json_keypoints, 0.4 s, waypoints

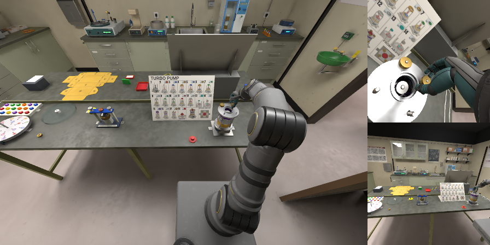R 572 -133 198, 3 -1 -100, 100 -1 3, 34, tips 20 16 105, 20 62 105, 5 62 105. Base. Head 0 50. Camera 17 160 688, 64 0 -77, 0 -100 0
{"arm": {"points": [568.7, -131.5, 318.4, 545.1, -132.5, 197.7, 599.1, -133.1, 199.2], "thumb": [19.8, 15.6, 104.7], "index": [20.0, 62.4, 105.3], "middle": [4.9, 62.1, 105.3]}, "base": [0.0, 0.0, 0.000], "head": [0.001, 0.872]}

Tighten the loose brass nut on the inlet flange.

{"arm": {"points": [570.7, -142.0, 320.3, 559.4, -159.1, 199.1, 588.9, -114.5, 201.8], "thumb": [11.4, 16.2, 104.7], "index": [20.0, 62.0, 105.3], "middle": [4.9, 62.1, 105.2]}, "base": [-0.1, -0.6, -0.001], "head": [0.012, 0.872]}
